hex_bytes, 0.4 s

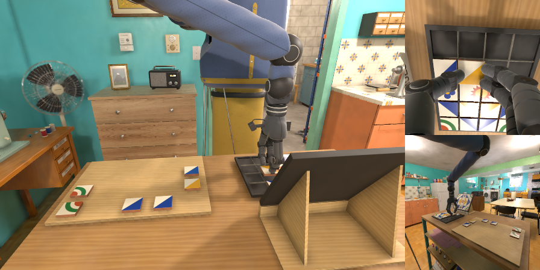R 223 380 642, 0 100 0, -6 0 100, 28, tips 0 -26 176, 15 25 178, -15 25 178. Camera 1296, -1 39 92, 100 2 0

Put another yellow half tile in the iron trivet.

7C27F68417F38097BFE8F800800800800800800800800800
